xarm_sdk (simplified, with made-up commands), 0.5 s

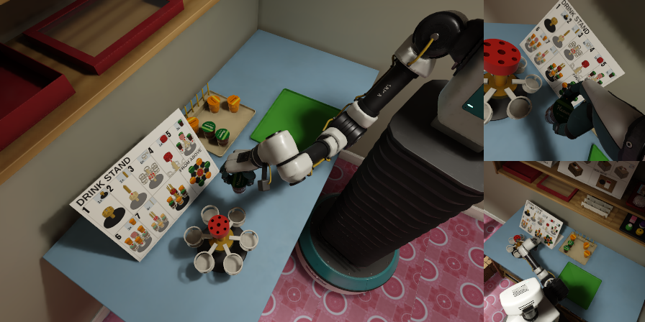R 491 -379 984, -1 0 -100, 53 -85 -1, 45, tips 15 14 124, 24 74 126, 6 75 126, -11 43 56, -22 42 51. Base. Camera 773 -82 1745, -38 -38 -84, -71 70 0
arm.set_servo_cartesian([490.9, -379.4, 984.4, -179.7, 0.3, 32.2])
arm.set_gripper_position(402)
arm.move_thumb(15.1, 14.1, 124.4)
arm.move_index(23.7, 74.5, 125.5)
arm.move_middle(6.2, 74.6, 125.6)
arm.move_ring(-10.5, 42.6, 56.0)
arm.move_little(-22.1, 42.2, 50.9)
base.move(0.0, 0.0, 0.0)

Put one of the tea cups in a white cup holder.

arm.set_servo_cartesian([551.2, -328.6, 971.0, -179.7, -0.1, 42.7])
arm.set_gripper_position(275)
arm.move_thumb(15.4, 30.3, 122.3)
arm.move_index(22.8, 67.2, 124.5)
arm.move_middle(6.1, 66.1, 123.5)
arm.move_ring(-10.3, 42.4, 56.2)
arm.move_little(-21.5, 41.8, 51.0)
base.move(0.1, 0.0, 0.0)
